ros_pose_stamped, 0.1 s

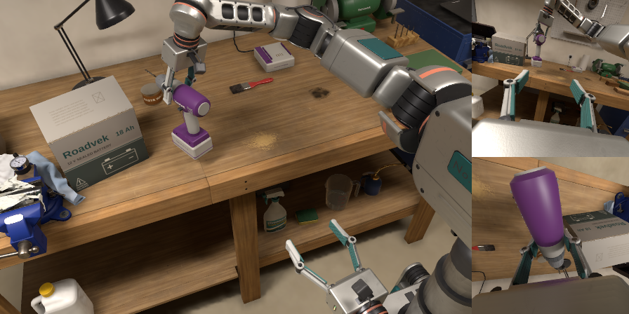R 571 -639 251, 24 -22 -95, 91 39 14, 54. L 400 -132 154, 12 -99 5, -99 -12 0, 100. Camera 667 284 886, -18 -69 -70, -94 32 -7
right_pose: {position: {x: 0.5710, y: -0.6390, z: 0.2508}, orientation: {x: 0.550, y: 0.819, z: -0.024, w: 0.160}}
right_gripper: {position: 0.0545}
left_pose: {position: {x: 0.4004, y: -0.1317, z: 0.1536}, orientation: {x: 0.515, y: -0.459, z: 0.541, w: 0.481}}
left_gripper: {position: 0.1001}

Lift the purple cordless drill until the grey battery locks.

right_pose: {position: {x: 0.5838, y: -0.6853, z: 0.2311}, orientation: {x: 0.623, y: 0.765, z: -0.040, w: 0.159}}
right_gripper: {position: 0.0450}
left_pose: {position: {x: 0.3997, y: -0.1307, z: 0.1540}, orientation: {x: 0.515, y: -0.459, z: 0.541, w: 0.481}}
